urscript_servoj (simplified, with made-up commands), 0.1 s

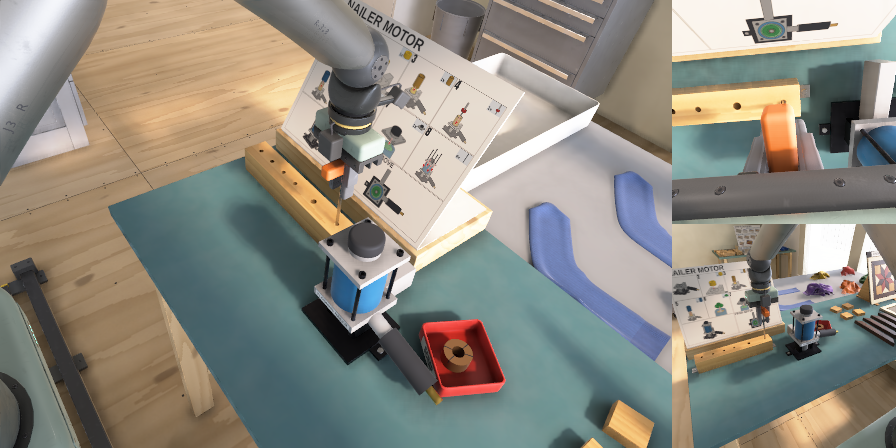R joints -11 41 -3 88 3 51 7, 614 88 965, -1 0 -100, 0 -100 0, 19. Torso joints 574. Camera 200 -342 1474, 49 51 -71, 78 -62 9
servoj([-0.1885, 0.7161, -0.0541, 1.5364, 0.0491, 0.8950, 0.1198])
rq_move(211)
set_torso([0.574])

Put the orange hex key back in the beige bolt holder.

servoj([-0.1886, 0.7181, -0.0539, 1.5379, 0.0492, 0.8905, 0.1199])
rq_move(255)
